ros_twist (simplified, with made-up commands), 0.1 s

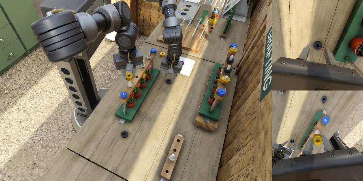R 376 -264 245, 0 0 -100, -82 -58 0, 31. L 538 -29 43, 0 0 -100, -98 17 0, 48. Camera 570 -797 847, -18 60 -78, 96 29 0

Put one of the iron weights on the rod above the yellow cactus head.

right_twist: {linear: {x: 0.005, y: -0.002, z: -0.007}, angular: {x: 0.00, y: 0.00, z: 0.00}}
right_gripper: {position: 0.000}
left_twist: {linear: {x: -0.001, y: 0.003, z: -0.016}, angular: {x: 0.00, y: 0.00, z: 0.00}}
left_gripper: {position: 0.048}
